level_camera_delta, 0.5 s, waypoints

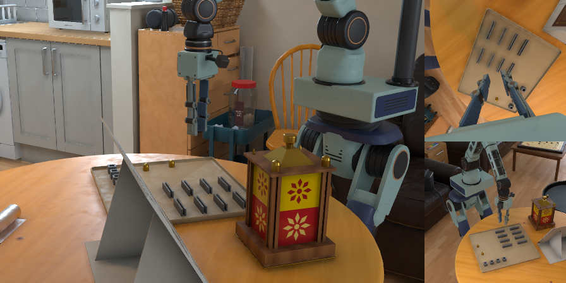R -29 357 1333, 0 100 0, -51 0 -86, 32. Base. Camera 535, 1 29 96, 100 -2 0

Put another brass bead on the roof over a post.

R432587655501519500500 B500500500
